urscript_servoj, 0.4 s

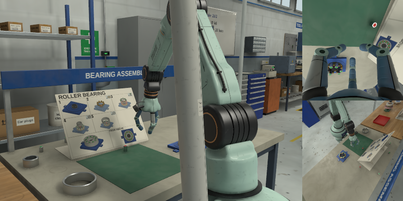R joints 20 20 107 5 37 0, 471 -167 999, 16 -4 -99, 91 -39 16, 40, tips 0 -28 147, 25 14 146, -24 14 146. Torso joints 294. Base. Camera -395 631 1327, 72 -68 -17, -69 -73 1
servoj([0.3444, 0.3548, 1.8760, 0.0852, 0.6383, -0.0014])
rq_move(183)
set_thumb([0.000, -0.028, 0.147])
set_index([0.025, 0.014, 0.146])
set_middle([-0.024, 0.014, 0.146])
set_torso([0.294])
set_base([0.000, 0.000, 0.0000])

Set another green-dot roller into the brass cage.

servoj([0.1393, 0.3528, 1.8682, -0.0105, 0.5554, 0.3792])
rq_move(184)
set_thumb([0.000, -0.027, 0.147])
set_index([0.024, 0.013, 0.146])
set_middle([-0.024, 0.013, 0.146])
